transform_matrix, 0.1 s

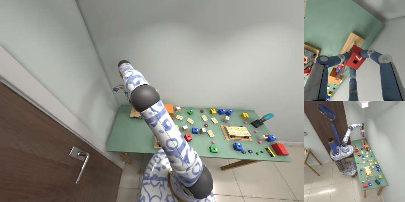R 529 339 245, 0 0 -100, 100 -1 0, 37, tips 0 -22 143, 27 10 145, -28 10 145. Base. Camera 19 156 799, 66 4 -75, 6 -100 0
matrix: 0.006 1.000 0.000 0.529 1.000 -0.006 -0.004 0.339 -0.004 0.000 -1.000 0.245; gripper: 0.037; thumb: 0.000 -0.022 0.143; index: 0.027 0.010 0.145; middle: -0.028 0.010 0.145
base: 0.000 0.000 0.000

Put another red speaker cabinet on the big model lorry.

matrix: -0.001 1.000 0.004 0.531 1.000 0.001 0.003 0.341 0.003 0.004 -1.000 0.222; gripper: 0.022; thumb: 0.000 -0.020 0.143; index: 0.012 0.007 0.140; middle: -0.012 0.007 0.140
